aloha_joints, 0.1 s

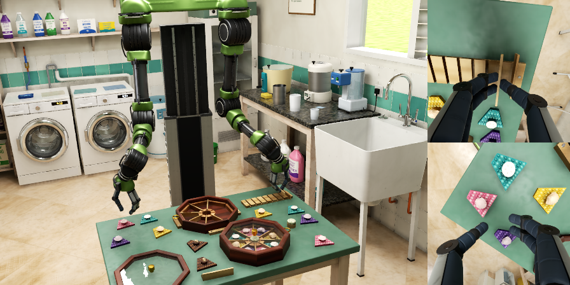R joints 7 2 84 -37 -104 -68, 432 -329 921, 0 0 -100, 54 84 0, 35, tips 0 -27 145, 12 25 147, -12 25 147. L joints 19 -18 95 -41 -74 -88, 303 371 870, 0 0 -100, -18 98 0, 0, tips 0 8 145, 12 -7 146, -12 -8 146. Torso joints 834. Base. Camera 2063 -218 1747, -93 15 -33, 17 98 -4
[0.330, -0.309, 1.653, -0.721, -1.297, -1.537, 0.00, 0.000, 0.008, 0.145, 0.012, -0.007, 0.146, -0.012, -0.008, 0.146, 0.126, 0.040, 1.472, -0.637, -1.807, -1.187, 0.28, 0.000, -0.027, 0.145, 0.012, 0.025, 0.147, -0.012, 0.025, 0.147, 0.834, 0.000, 0.000, 0.000]

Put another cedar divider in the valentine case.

[0.197, -0.362, 1.784, -0.705, -1.302, -1.656, 0.00, 0.000, -0.005, 0.138, 0.012, 0.003, 0.142, -0.012, 0.002, 0.142, 0.126, 0.040, 1.472, -0.637, -1.807, -1.187, 0.28, 0.000, -0.027, 0.145, 0.012, 0.026, 0.147, -0.012, 0.026, 0.147, 0.834, 0.000, 0.000, 0.000]
